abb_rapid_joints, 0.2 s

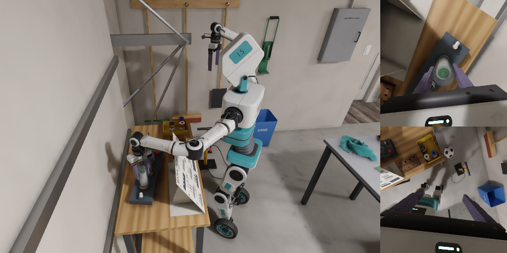R joints 161 30 -115 80 -33 115 -131, 329 -189 541, 0 0 -100, 0 -100 0, 128. L joints 78 78 -75 69 -94 92 148, 423 611 137, 0 0 -100, 38 92 0, 59. Torso joints 393. Base. Camera -220 1298 1105, 36 -74 -57, -89 -45 1
T_ROB_R: MoveAbsJ [161.2,30.2,-115.4,80.2,-33.2,115.2,-130.8], vmax, fine, tool0;
T_ROB_R: g_MoveTo 128.0;
T_ROB_L: MoveAbsJ [78.2,78.2,-75.1,68.9,-93.6,92.5,147.8], vmax, fine, tool0;
T_ROB_L: g_MoveTo 58.7;
Set_torso [392.6];
Set_base [0.0,0.0,0.0];

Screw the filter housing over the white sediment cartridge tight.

T_ROB_L: MoveAbsJ [78.2,78.1,-75.2,68.9,-93.6,92.4,147.6], vmax, fine, tool0;
T_ROB_L: g_MoveTo 47.9;
